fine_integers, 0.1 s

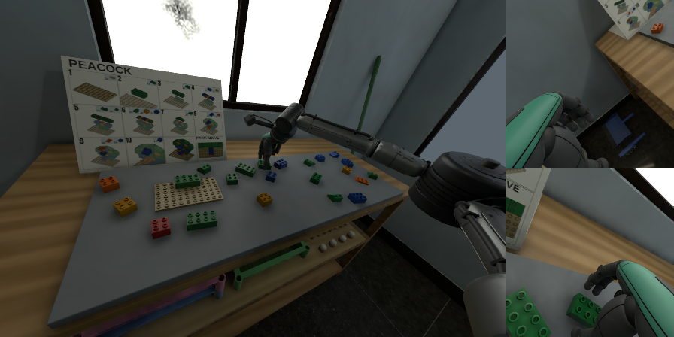R 701 -373 45, 0 -1 -100, 93 -38 1, 54, tips 15 12 124, 24 81 126, 6 81 125, -10 41 66, -22 39 60. L 400 419 217, -1 0 -100, -100 9 1, 53, tips 15 -13 125, 21 -81 125, 4 -81 126, -12 -82 122, -27 -84 109. Base. Head -28 12. Camera 260 -45 341, 71 -47 -52, -44 -88 19
70120,-37325,4523,25992,17437,-103,5394,1548,1233,12434,2385,8141,12553,604,8114,12510,-962,4063,6589,-2158,3940,5956,40049,41876,21733,21197,-23123,-83,5315,1485,-1290,12464,2096,-8113,12540,412,-8095,12572,-1239,-8196,12163,-2722,-8377,10918,0,0,0,-4968,2060

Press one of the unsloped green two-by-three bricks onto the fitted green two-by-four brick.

70151,-37323,3773,25995,17443,-102,5390,1547,1257,12434,2383,8159,12554,611,8075,12506,-963,4065,6604,-2069,3890,5919,40058,41890,21706,21196,-23123,-83,5330,1486,-1259,12465,2089,-8151,12603,413,-8089,12576,-1239,-8229,12160,-2723,-8382,10916,4,11,3,-4962,2057
